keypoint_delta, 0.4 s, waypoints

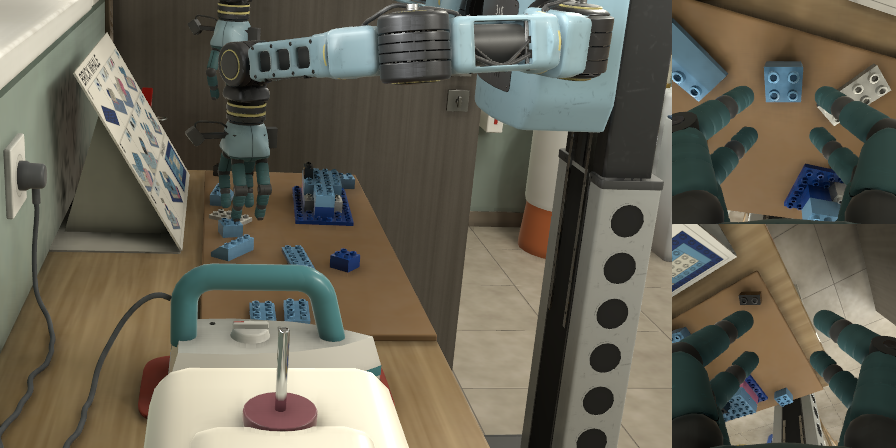R -177 345 1814, 0 100 0, 34 0 94, 44, tips 19 -30 131, 19 30 131, -19 30 131, -19 -30 131. L -117 450 1431, 0 100 0, -35 0 94, 44, tips 19 30 131, 19 -30 131, -19 -30 131, -19 30 131. Base. Camera 506, 2 31 95, 100 -6 0

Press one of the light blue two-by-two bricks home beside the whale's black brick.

R500500500498500495501500504t500500500i500500500m500500500r500500500 L500526500498500505501500496t500500500i500500500m500500500r500500500 B500500500
